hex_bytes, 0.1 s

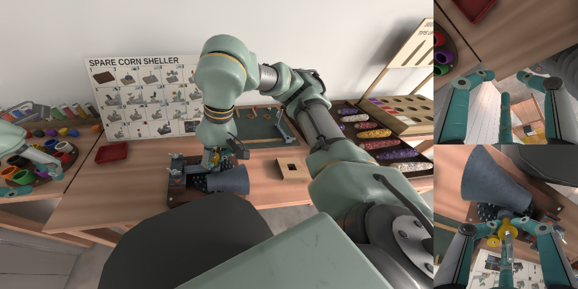R -7 326 249, -7 100 2, -100 -7 -7, 15, tips 0 -15 144, 17 9 145, -10 7 144. L -386 282 165, -1 100 1, 99 1 11, 45, tips 0 30 146, 27 -15 147, -26 -16 146. Base. Head -22 47. Camera 430, 0 73 68, 100 0 0

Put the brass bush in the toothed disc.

80F7FE7FB81A8077FEE1B7FA7EB80282380E8077EC807801805802801800800800AEE800800800800800800800800800800800800800800
